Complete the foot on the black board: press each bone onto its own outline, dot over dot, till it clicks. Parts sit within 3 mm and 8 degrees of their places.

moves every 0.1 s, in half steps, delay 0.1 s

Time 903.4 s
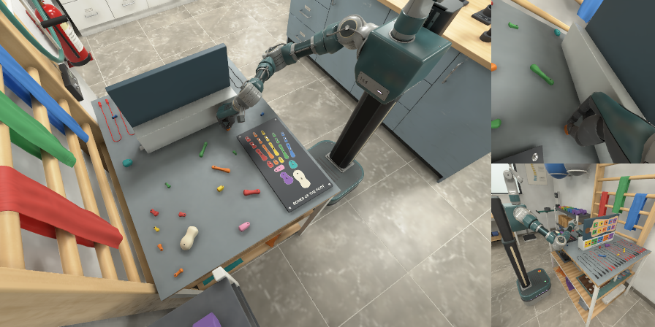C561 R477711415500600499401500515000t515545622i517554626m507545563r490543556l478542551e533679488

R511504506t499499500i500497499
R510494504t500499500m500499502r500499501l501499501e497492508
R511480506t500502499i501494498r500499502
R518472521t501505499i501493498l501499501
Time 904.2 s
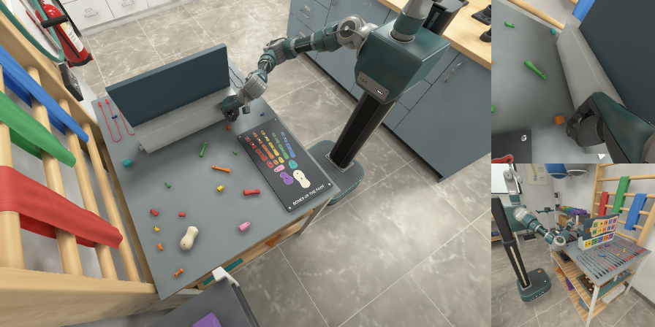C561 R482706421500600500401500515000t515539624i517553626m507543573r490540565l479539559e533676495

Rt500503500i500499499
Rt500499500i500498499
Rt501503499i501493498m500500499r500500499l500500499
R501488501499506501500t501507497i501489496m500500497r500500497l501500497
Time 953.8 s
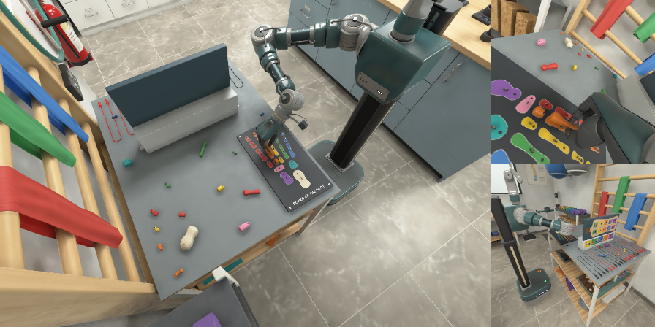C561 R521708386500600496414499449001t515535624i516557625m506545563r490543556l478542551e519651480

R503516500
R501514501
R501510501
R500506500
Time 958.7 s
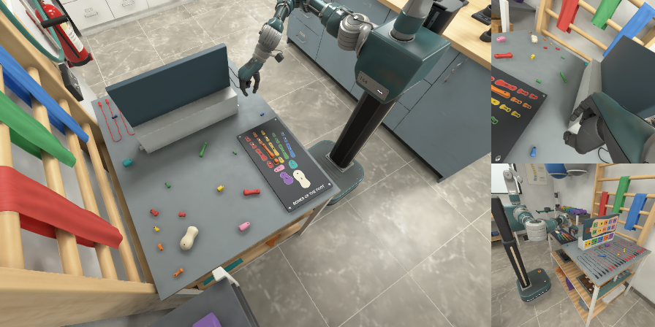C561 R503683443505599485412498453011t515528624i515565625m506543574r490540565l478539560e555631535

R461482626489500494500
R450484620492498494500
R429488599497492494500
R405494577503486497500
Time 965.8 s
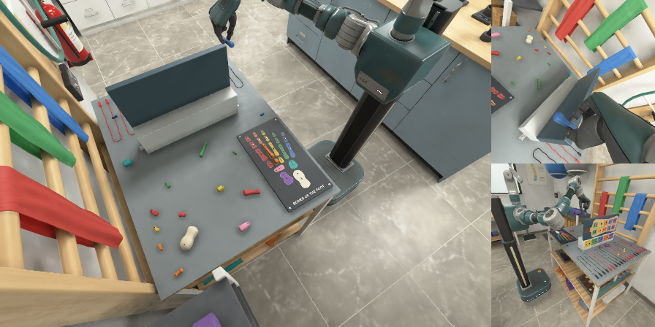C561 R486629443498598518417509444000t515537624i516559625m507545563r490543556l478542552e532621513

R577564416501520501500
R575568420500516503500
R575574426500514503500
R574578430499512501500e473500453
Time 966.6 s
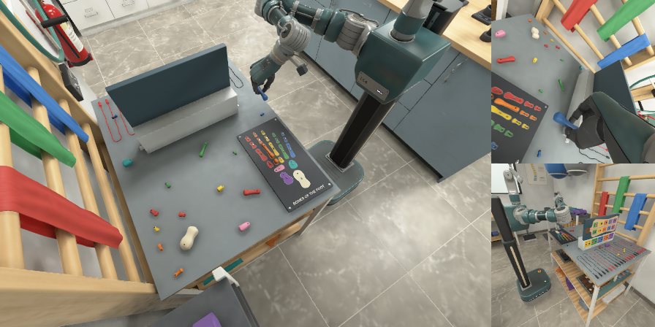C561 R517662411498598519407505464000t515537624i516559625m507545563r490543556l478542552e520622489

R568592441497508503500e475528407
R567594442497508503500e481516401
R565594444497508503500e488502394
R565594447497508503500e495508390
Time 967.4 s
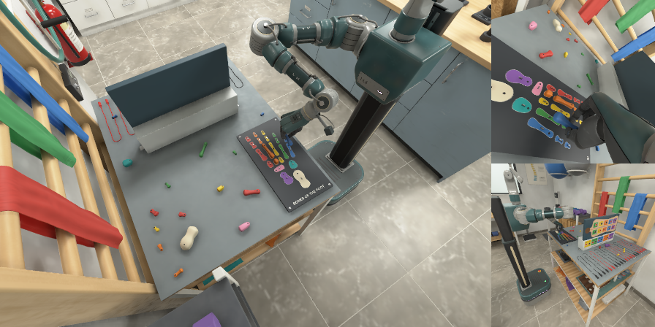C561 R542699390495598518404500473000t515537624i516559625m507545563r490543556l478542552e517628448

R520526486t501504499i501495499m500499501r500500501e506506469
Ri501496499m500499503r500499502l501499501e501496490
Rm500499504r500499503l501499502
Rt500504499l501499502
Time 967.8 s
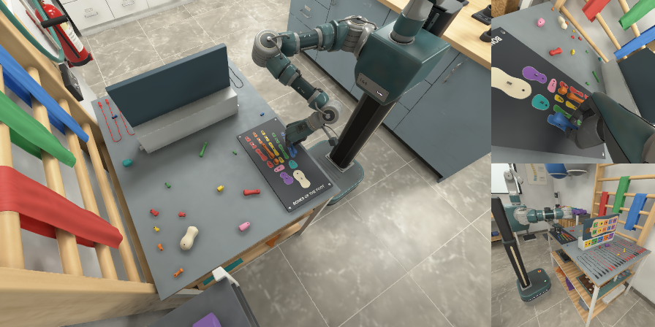C561 R547705387495598518403500475001t515536624i516559626m507544564r490542557l478541552e518631440

hold
hold
R500498500
hold
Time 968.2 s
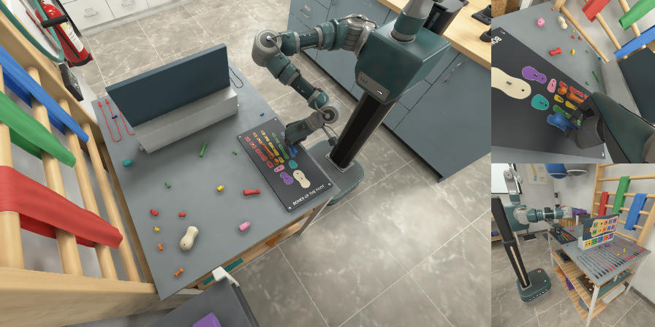C561 R547705387495598518403500475001t515536624i516559625m507544567r490542559l479540554e518631440

R500498500
hold
R501500499
hold
R503504500499500501500
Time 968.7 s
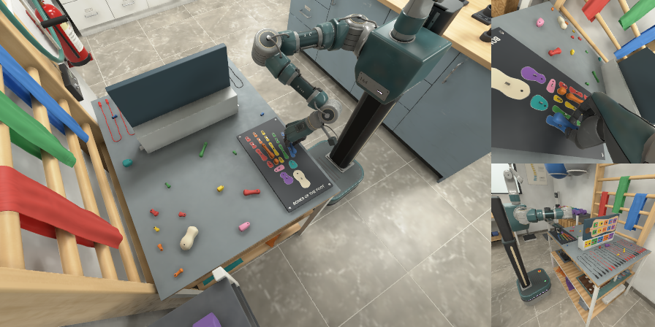C561 R546705387495598518403500475001t515536624i516559625m507544567r490542559l479540554e518631441

R501510499496500501500
R501516499
R503520500
R503518500
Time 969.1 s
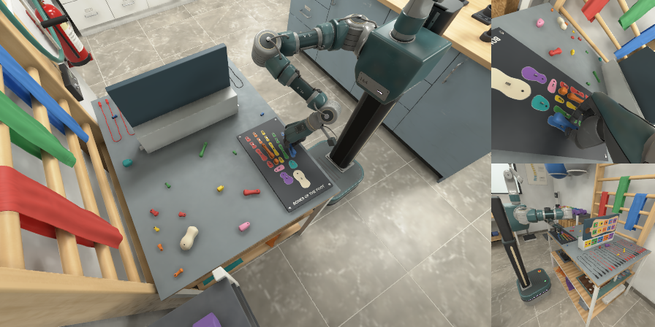C561 R546708387495599516403499475001t515536624i516559625m507544567r490542559l479540554e518633441

R501512501
R500508503
R501508501
R503508500
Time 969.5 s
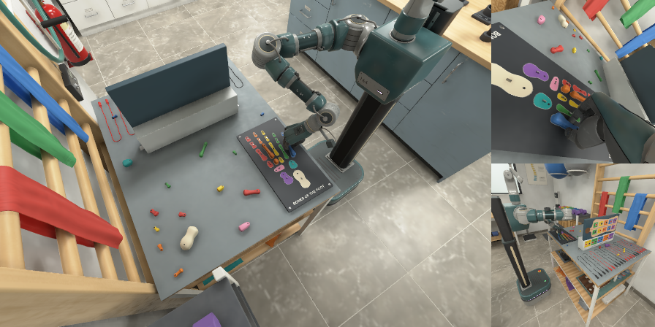C561 R546711387495599516403499475001t515536624i516559625m507544567r490542559l479540554e518635441

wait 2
Rt501504499i500497499m500500501r500500501l500500501
Rt500501500i500499500r500500501l500500501
Rt500499500i500501500m500500499r500500499l500500499
Rt500499500i500501500m500500499r500500499l500500499
Rt500498500i500502500
Ri500502500
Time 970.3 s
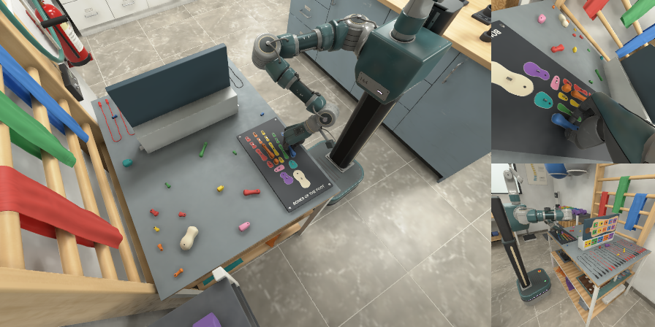C561 R546711387495599516403499475003t514534624i516560625m507544567r490541559l478540554e518635441

Rt500498500
hold
R503498500
R503492500
R501486499m500500501r500500501l501500501
R503480500m500499503r500499503l500500502
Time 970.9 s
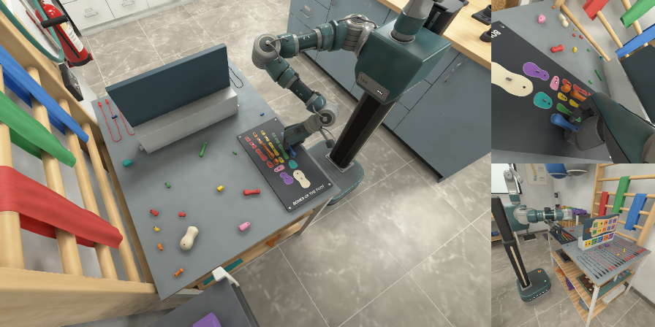C561 R546710387495599516403499475005t514532624i516561625m507544567r490541559l478540554e518635441

R504480499497498500500t501503500i500498500m499500507r500499507l501499506
R503488494484498496500t501505500i500496500e494492525
R501498493475500491500i500495500e488500542
R503502497480500494500t500504500i500495500l500500501
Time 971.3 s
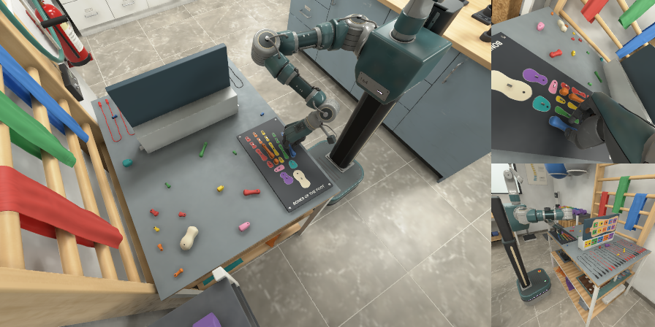C561 R546707386497600508403499474001t515536624i516559625m506544573r490540566l479539559e517633443

R503502500t500504500i500495500m500500501
R503502497t500504500i501495500
R501504499t500504500i501495500
R503506500t500502499i500497499
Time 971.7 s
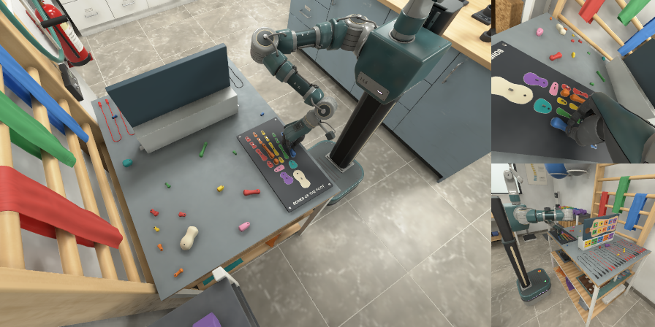C561 R546708386499600502403499474000t515540624i517553626m506544574r490540566l479539560e517634447

R501510501t500507498i501492497m500500498r500500498l500500499
R503516500t500509497i501491497m500500497r500500497l500500497
R503524500t500506499i500497499m500500497
R504530501l501500499
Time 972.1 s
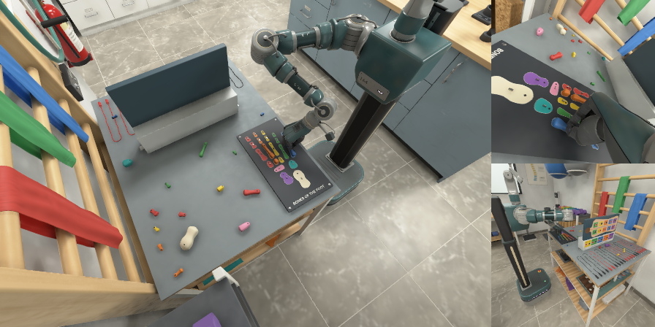C561 R546709385498600501403498474000t514541624i517549625m506544572r490540564l478539557e517635447

R503536503
Rt503512496i502490496
R500536503t502508498i501493498m500500498r500501498l500501499
hold
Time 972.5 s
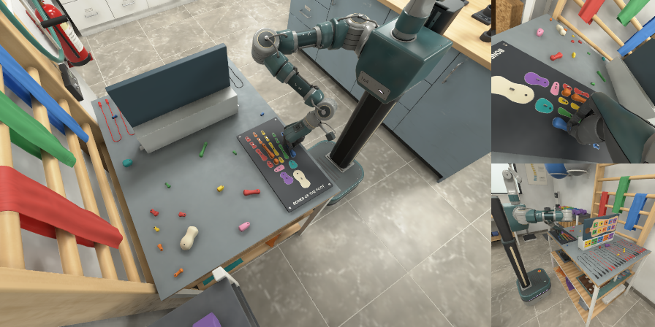C561 R546709385498600501403498474000t514543624i517548625m506544571r490540563l479539557e517635447

hold
R503514503m500500499r500500498l500500498
R499492504503500497500l500500499e497486508
R477466503501494499500t502502499i501499499m500500501r500500501
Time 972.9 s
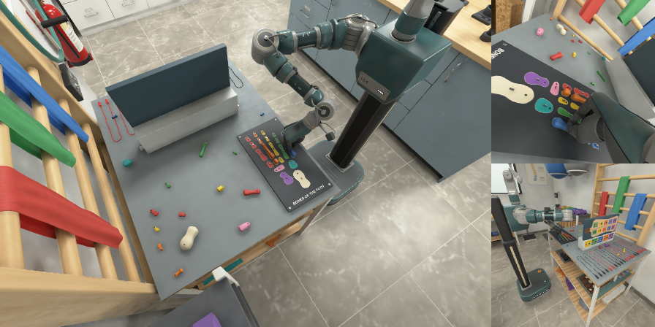C561 R546709385499600502403499474000t514543624i517549625m506544569r490541561l479540555e517635447

R450444504500488500500t502492500i499510501m500500503r500499503l500500502
R419450507499484501500t502486500i498516500m500500505r500499505
R391472506499480501500t502486500i498515500r500499503e499472602
R376490505497478500500r500500502l500500502e505480596
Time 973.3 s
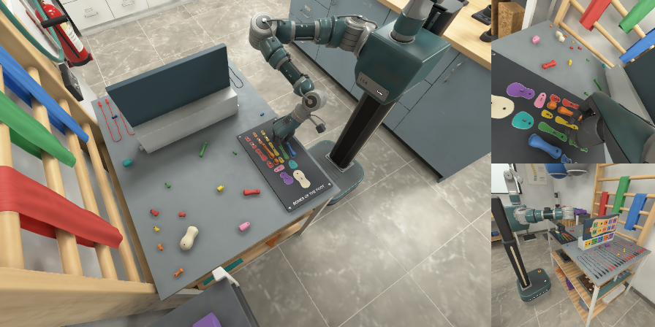C561 R532700386499600502406500465003t515533624i516560625m506544573r490540564l478540557e515628459

R373500505496478501500
R376508505497478503500
R381518505499480501500l501499501
R397526504497482500500e504510524
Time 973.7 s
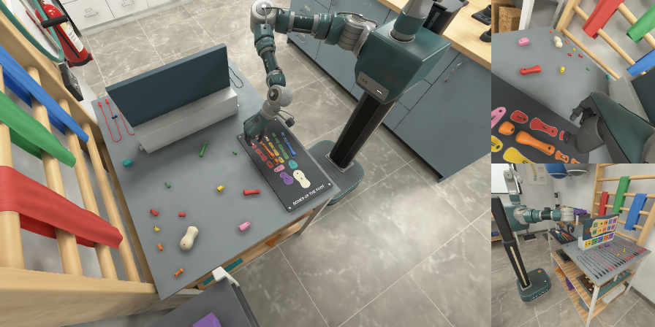C561 R505701387499600500413499450013t515527624i515566625m506544574r490540566l478540559e517626477

R415530502496484501500
R438526502497488503500
R460522503499492501500
R483512500
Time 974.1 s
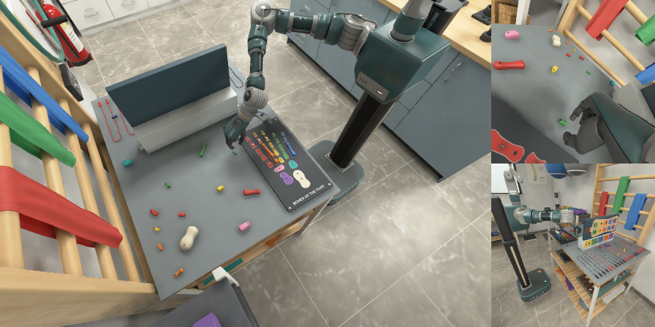C561 R487707388499600499419498441013t515527624i515566625m506544574r490540566l479539559e517628480

hold
R503500497
hold
R503500497
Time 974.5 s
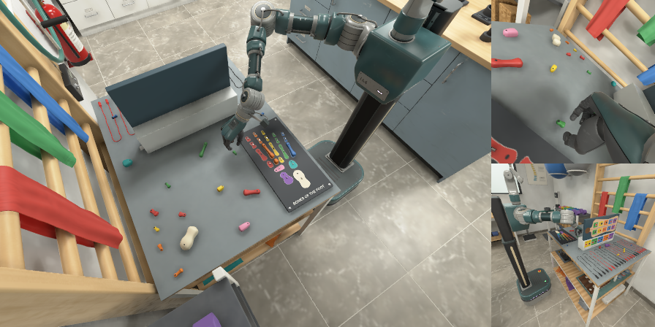C561 R486708387499600498420498441013t515527624i515566625m506544574r490540566l479539559e517629480

R503510489
R503520483501500501500
R503522486
R503520494
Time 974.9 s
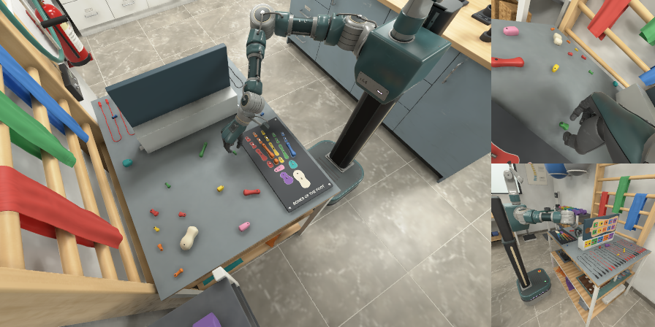C561 R486711385498600499420498441013t515527624i515566625m506544574r490540566l479539559e516630478

R503516500500500500500
R503514500
R501508499
hold
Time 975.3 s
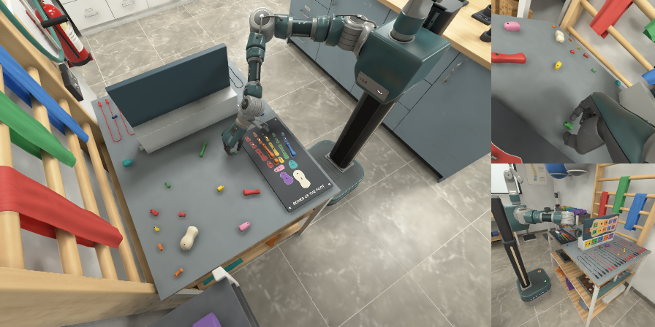C561 R486715385498600499420498440013t515527624i515566625m506544574r490540566l479539559e516633476

hold
R503504500
R503506500t500501500
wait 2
R501504501t500505500i500496500
R500502500
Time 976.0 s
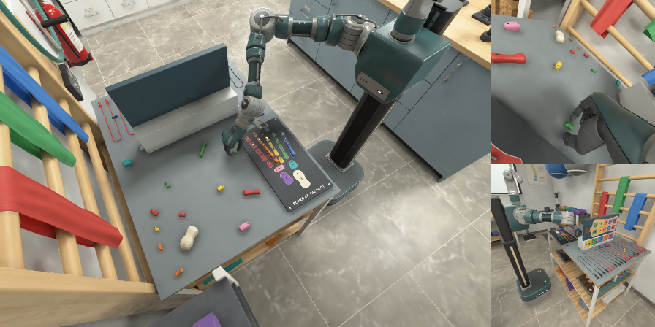C561 R486715385499600499420498440013t515527624i515565625m506544574r490540566l479539559e516633476

hold
Rt500506500i500496500
Ri500496500
Rt500506499i500496500
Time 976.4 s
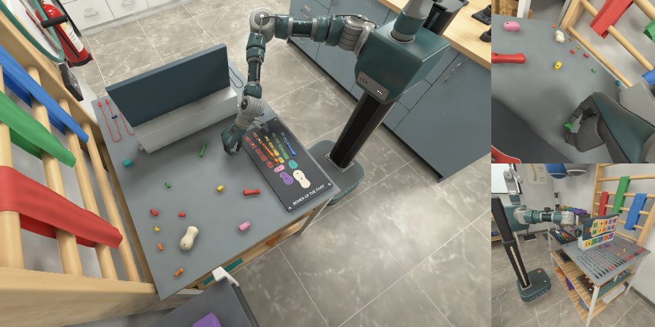C561 R486715385499600499420498440007t515530625i516561625m506544574r490540566l479539559e516633476

R501502501t500507499i500496500
Ri500496500
R503498500t500501500i500498500
R503484500500498500500t500504498i501496498m500500499e501486504
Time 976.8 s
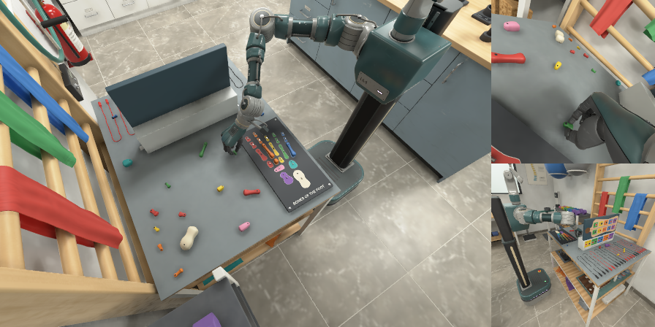C561 R486715385499600499420498440002t515534625i516558626m506544574r490540566l479539559e516633476

R504468501500492500500t500505498i501494498m500500497r500500497l500500498e503478511
R507460501500474500500t501507498i501494498e504476518
R510464504500456500500m500500497l500500497e507472527
R516466507500444500500t501505499i501495499m500500497r500500497
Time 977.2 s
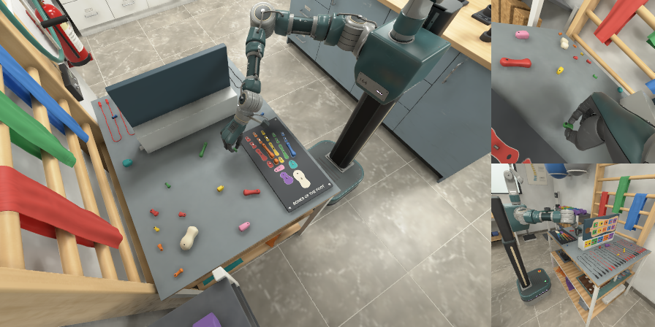C561 R486708385499600499432499427001t515534624i516557625m506544571r491540563l479539557e517627480

R524468510500438500500i501496499m500500497l500501498
R530470510500436500500r499501498
R532478513500438500500
R537484514500436500500e505538531
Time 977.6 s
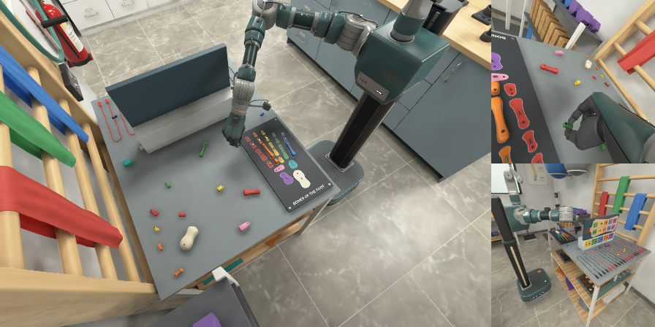C561 R491702387500600499466499406001t515534624i516557626m506544568r490540561l479540555e518624484

R542490517500434500500t501505499i500495498e505544528
R544492519500432500500t501506499i500494498m500500499r500501499l500500499
R545494517500432500500
R544496519500432500500m500500498
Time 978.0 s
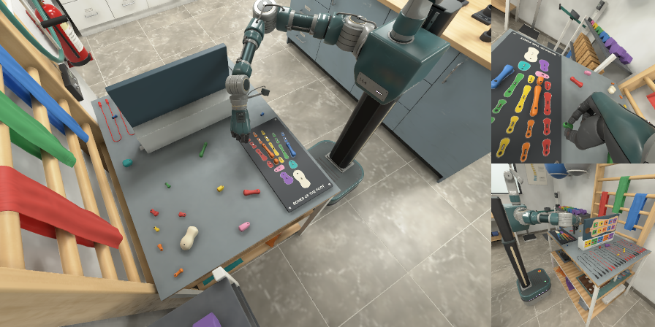C561 R499700391501600499514499401001t515534624i516557625m506544568r490541560l478540554e519631489

R542500517501432499500e494516483
R542500517503430500500e493512476
R544502516501432501500e493510476
R545504517500432500500e492506472
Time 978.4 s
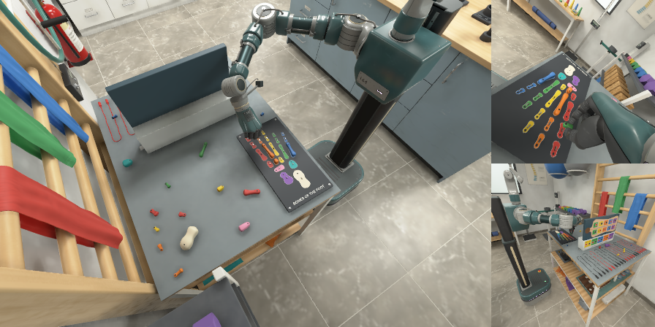C561 R508700395501600500561499421001t515535625i516557625m506544566r490542560l478540554e519634487

R542504517500432500500
R542504517501432501500
R542506517503434500500
R542508517503434500500t501505499i501495499r500500499
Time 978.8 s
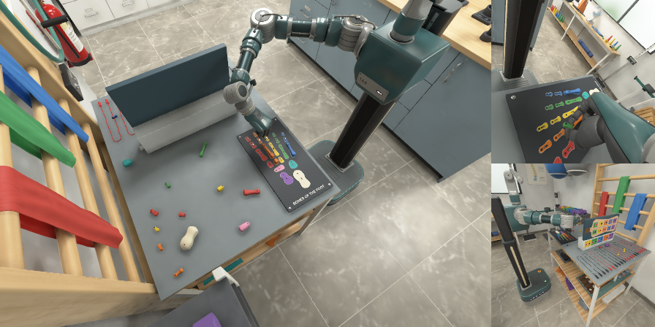C561 R517701399501600500592499460001t515535625i516557625m506544566r490542560l478540554e517636481

R542512517501432501500t501506498e493498462
R542514517501432501500t501504499i501496499
R541514516501434501500m500500501r500500501
R535516513501442501500
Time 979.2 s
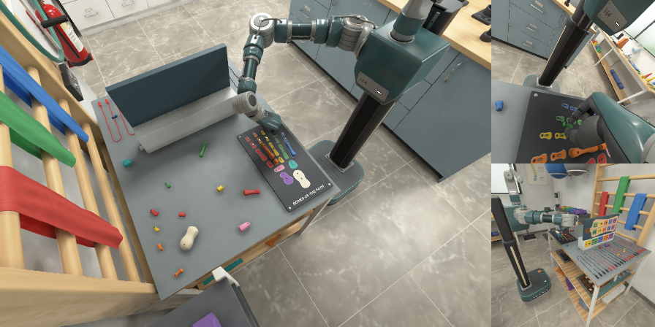C561 R525704403500600501600500510001t515535624i516557626m506544566r490541559l478540554e516636474

R530516510500450500500t500504499l501500501
R520510509501468499500
hold
R503500500501498501500
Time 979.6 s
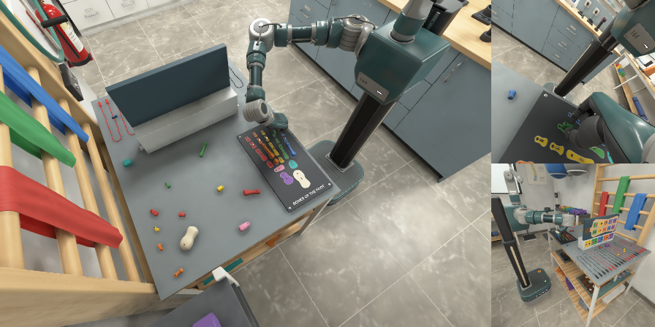C561 R530706406500600502592499540001t515535625i516557626m506544567r490541560l479540555e515638468

hold
hold
R501502501500502497500
R500508503500502494500
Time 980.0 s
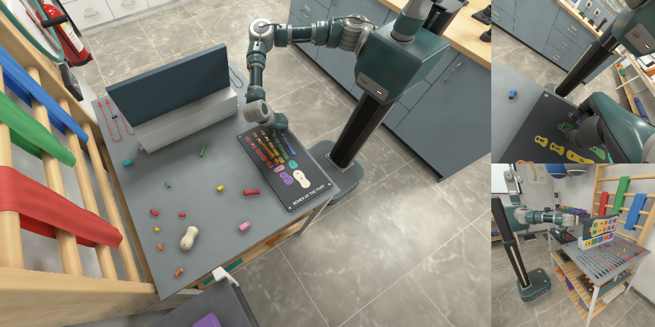C561 R530707406500600502592499540001t515535625i516557626m506544567r490541560l479540555e515638468

R500512503501502496500
R503512500e500504494
R503512497e500502494
R503510497e500504494
